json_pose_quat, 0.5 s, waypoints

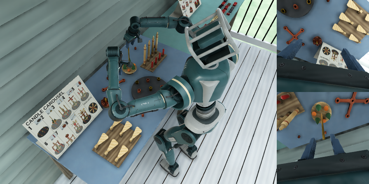R 590 60 273, 26 2 -97, -8 100 0, 40. L 369 359 313, 0 0 -100, -50 87 0, 110. Base. Camera -324 835 1249, 46 -43 -78, -68 -73 0
{"right": {"position": [0.590, 0.060, 0.273], "rotation": [0.129, -0.038, 0.991, 0.004], "gripper": 0.040}, "left": {"position": [0.369, 0.359, 0.313], "rotation": [0.000, 0.259, -0.966, -0.002], "gripper": 0.110}, "base": [0.000, 0.000, 0.000]}

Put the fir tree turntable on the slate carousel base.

{"right": {"position": [0.603, 0.062, 0.233]}}
